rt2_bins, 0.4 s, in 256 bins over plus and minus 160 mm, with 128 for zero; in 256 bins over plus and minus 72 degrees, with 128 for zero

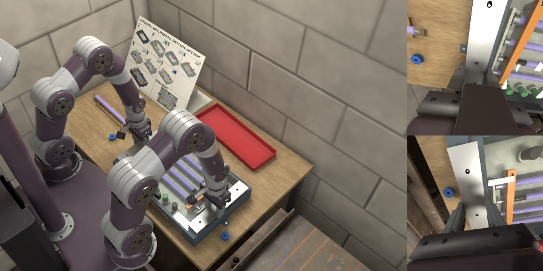R 370 -193 76, 0 0 -100, -2 100 0, 43. L 367 202 72, 0 0 -100, 1 -100 0, 43. Base. Camera -128 -682 1241, 45 48 -75, 73 -68 -1

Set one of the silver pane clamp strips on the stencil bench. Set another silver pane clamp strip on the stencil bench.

0 167 114 144 128 128 128 166 125 134 146 128 128 128 166 128 128 128
